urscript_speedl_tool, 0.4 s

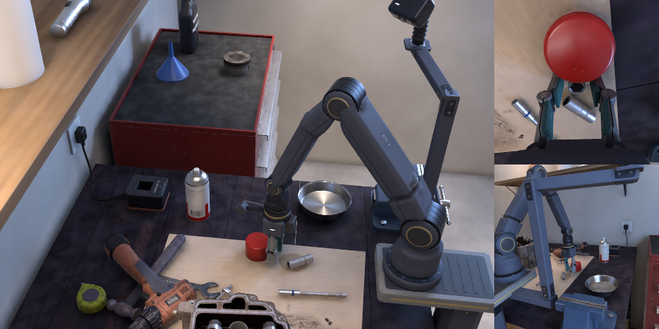R 84 1113 1092, 0 100 0, 34 0 94, 37. Camera 2000, 1 61 80, 100 -1 0

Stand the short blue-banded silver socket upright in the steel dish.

speedl(in_tool([0.000, 0.000, 0.002, 0.00, 0.00, 0.00]), a=5)
rq_move(223)
